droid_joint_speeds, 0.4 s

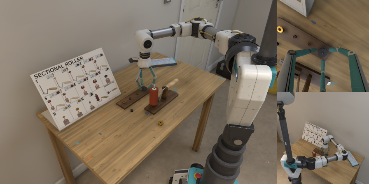R joints 84 63 -84 101 -96 87 -27, 505 -291 820, -1 0 -100, -43 -90 0, 50, tips 0 -31 200, 27 16 199, -27 16 199. Torso joints 286. Base. Camera 240 731 1555, 23 -77 -59, -96 -29 1

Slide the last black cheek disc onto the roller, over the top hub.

[0.04, -0.01, -0.10, -0.01, 0.00, -0.06, 0.00, 0.71, 0.000, 0.000, 0.000, 0.000, 0.000, 0.000, 0.000, 0.000, 0.000, 0.000, 0.000, 0.000, 0.000]
